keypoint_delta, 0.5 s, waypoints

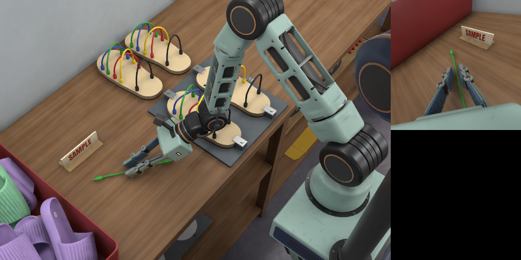R -171 1167 739, -79 58 -20, -25 0 97, 20. Base. Camera 1191, 0 80 60, 100 0 0

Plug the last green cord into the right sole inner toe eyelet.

R471481499491475479483474490 B500500500
